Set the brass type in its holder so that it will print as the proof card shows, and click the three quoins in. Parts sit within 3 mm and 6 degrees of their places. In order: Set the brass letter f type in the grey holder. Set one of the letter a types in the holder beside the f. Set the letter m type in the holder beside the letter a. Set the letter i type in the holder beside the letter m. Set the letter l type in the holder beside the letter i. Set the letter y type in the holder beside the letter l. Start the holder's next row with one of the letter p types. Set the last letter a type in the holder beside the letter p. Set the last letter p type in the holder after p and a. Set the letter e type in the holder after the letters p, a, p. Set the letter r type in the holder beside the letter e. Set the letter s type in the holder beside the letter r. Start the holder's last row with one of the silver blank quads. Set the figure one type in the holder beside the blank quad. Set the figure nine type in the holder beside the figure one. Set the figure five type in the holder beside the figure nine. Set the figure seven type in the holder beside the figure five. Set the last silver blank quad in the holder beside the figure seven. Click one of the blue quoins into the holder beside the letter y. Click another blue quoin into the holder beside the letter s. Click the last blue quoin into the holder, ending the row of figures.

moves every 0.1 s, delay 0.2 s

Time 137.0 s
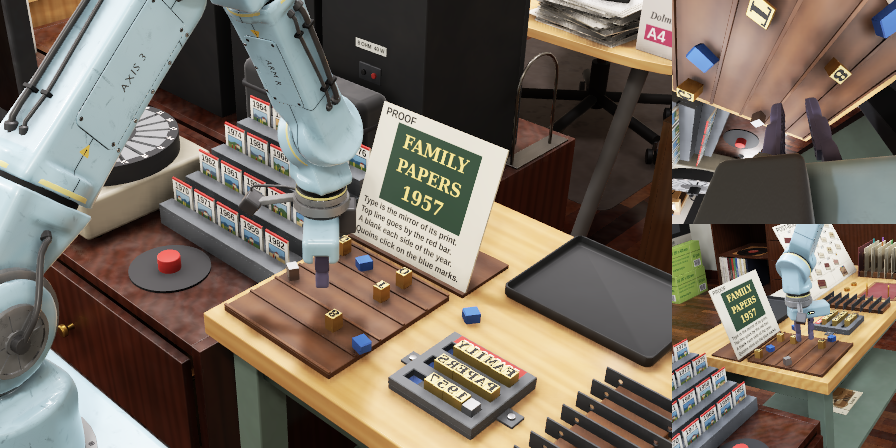C532 R490684519500600500509500400022e463563486

R488503516500491500500
R494502507
R499501502
hold
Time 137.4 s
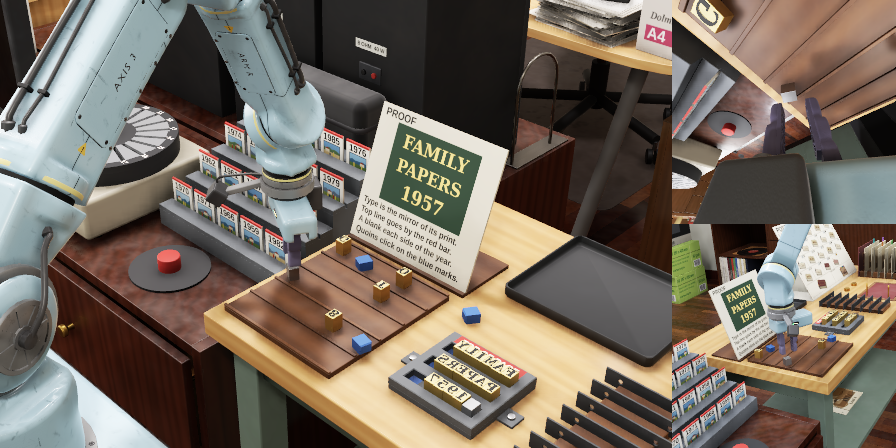C532 R482686529500600499527499404022e459566490

hold
hold
R500502500
R500504500
R500509500
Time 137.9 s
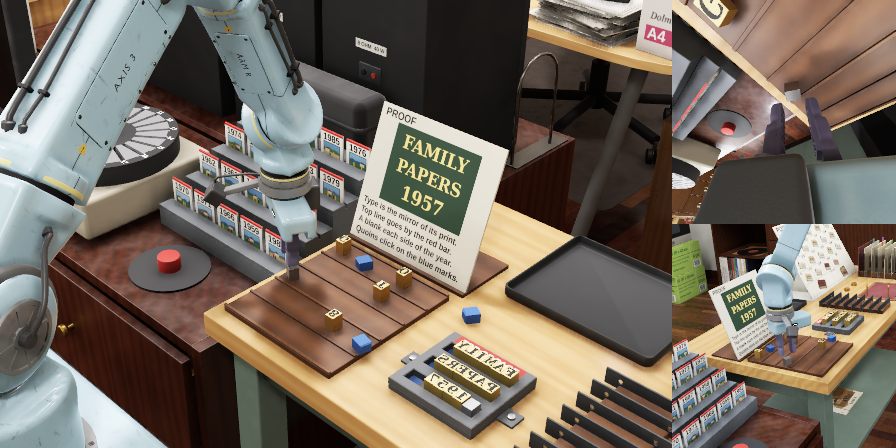C532 R482686529500600500527500404022e459566490

R500512499
R500510499
R501506498500500500490
R501503499
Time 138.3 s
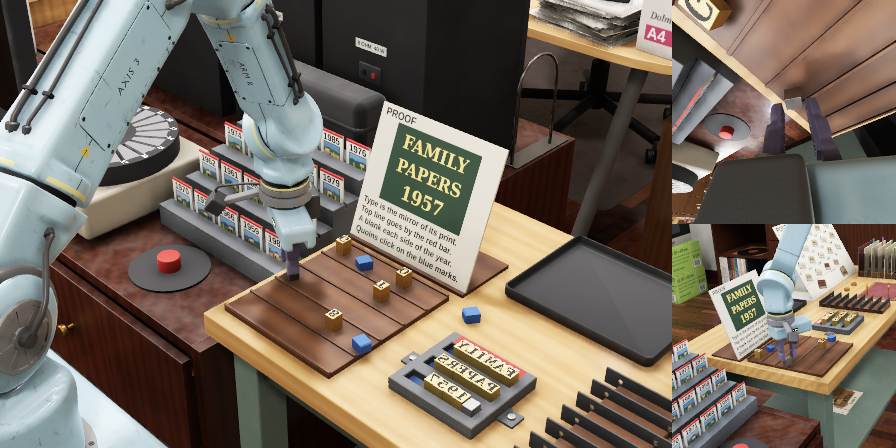C532 R482690529500600500527500404022e461569492

hold
hold
R500500500
R500498500500500500494
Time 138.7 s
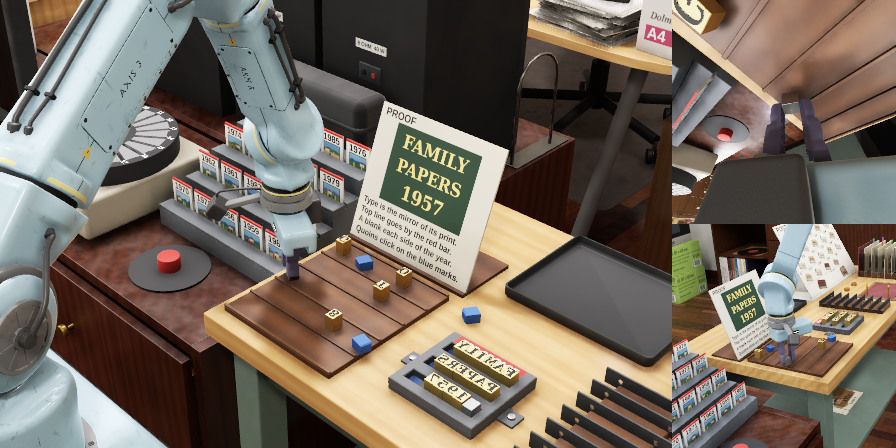C532 R482691529500600500527500404016e461569492

R500494500
R500485499
R502478496500502500500
R509478488500507500500e503483483
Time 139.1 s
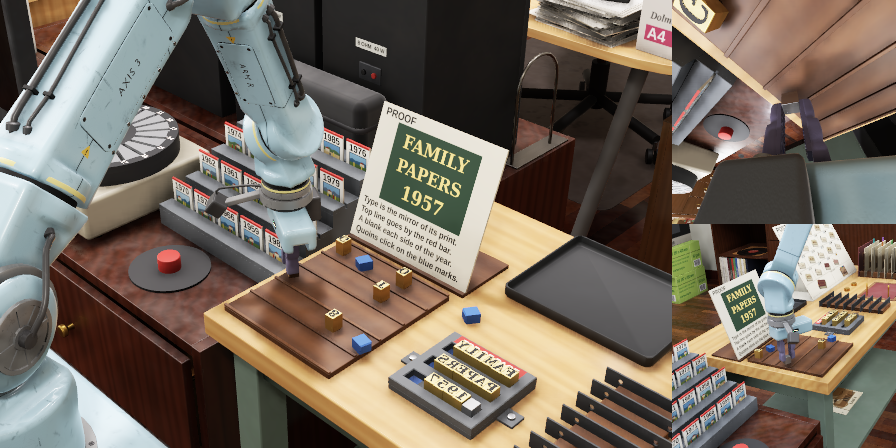C532 R482688529500600500527500404016e460567491

R516483479500512500500e508485481
R524491468500517500500e511489481
R529497461500521500500
R531499458500523500500
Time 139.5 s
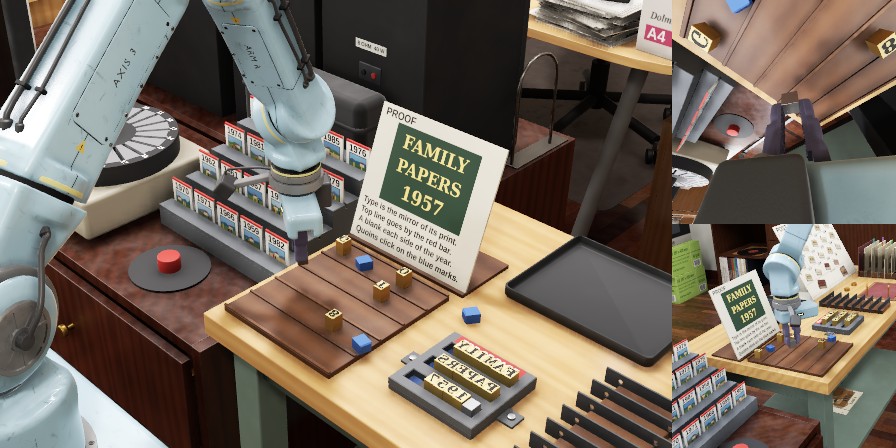C532 R489681520500600500510500401016e463560483

R531500457500523500500
R531500457500523500500
R532500456500524500500
R531501457500523500500
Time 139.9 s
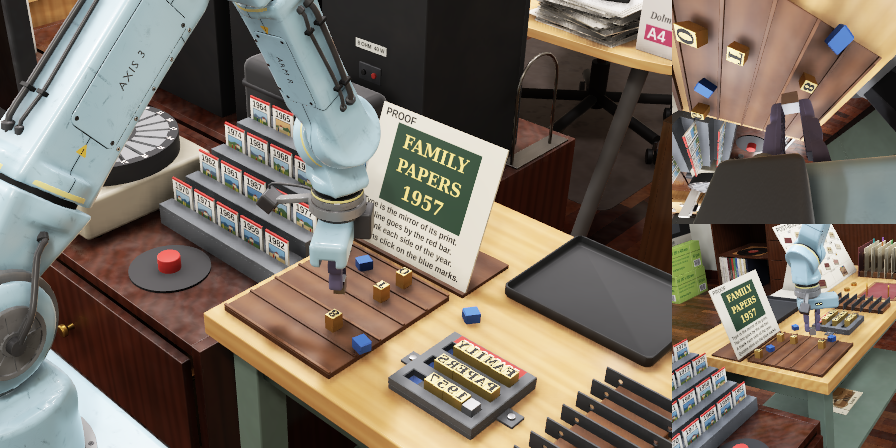C532 R503680501500600500475500403016e470558475

R531504457500523500500
R531506457500523500500
R529507460500521500500
R522506469500516500500
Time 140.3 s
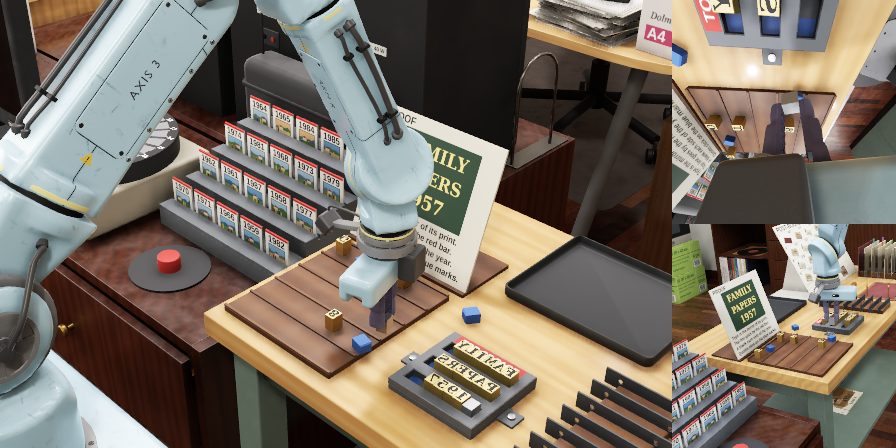C532 R517682483500600500443500418016e479559466

R515505479500511500500
R508503489500506500500
R503502496
hold
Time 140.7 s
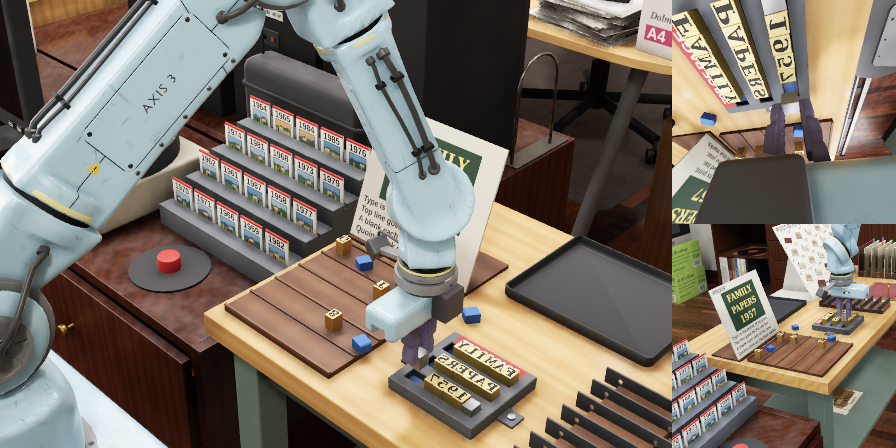C532 R524684473500600500429500429016e485561462

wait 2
R500500500
R500502500
R500505499
R501507500
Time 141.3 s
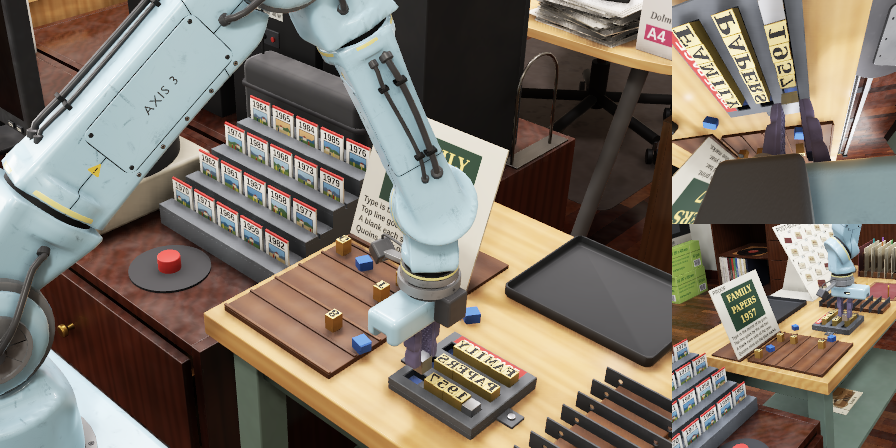C532 R524684473500600500429500429016e485562462

R501509500
R500510500
R500510499
R501508499
